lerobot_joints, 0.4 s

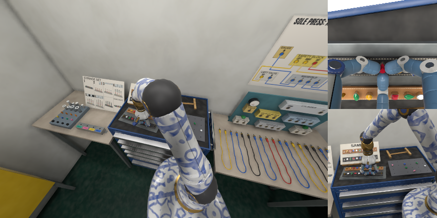R joints -38 28 -16 105 10 48 -12, 468 193 983, 1 0 -100, 87 49 1, 9, tips 0 -12 131, 11 7 131, -10 7 131. Torso joints 582. Base. Camera 16 137 1605, 66 -11 -74, -17 -99 0
{"j1.pos": -37.9, "j2.pos": 28.1, "j3.pos": -15.8, "j4.pos": 105.0, "j5.pos": 9.9, "j6.pos": 47.7, "j7.pos": -12.3, "grip.pos": 6, "thumb_x.pos": 0.0, "thumb_y.pos": -12.3, "thumb_z.pos": 131.1, "index_x.pos": 11.0, "index_y.pos": 6.6, "index_z.pos": 131.2, "middle_x.pos": -10.2, "middle_y.pos": 6.9, "middle_z.pos": 131.4, "t1.pos": 582.1, "forward.pos": 0.0, "left.pos": 0.0, "turn_left.pos": 0.0}

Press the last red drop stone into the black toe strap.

{"j1.pos": -37.7, "j2.pos": 28.0, "j3.pos": -15.7, "j4.pos": 104.9, "j5.pos": 9.9, "j6.pos": 48.3, "j7.pos": -12.4, "grip.pos": 5, "thumb_x.pos": 0.0, "thumb_y.pos": -12.2, "thumb_z.pos": 131.8, "index_x.pos": 10.0, "index_y.pos": 6.7, "index_z.pos": 130.9, "middle_x.pos": -10.3, "middle_y.pos": 7.0, "middle_z.pos": 132.0, "t1.pos": 580.9, "forward.pos": 0.1, "left.pos": -0.2, "turn_left.pos": 0.0}
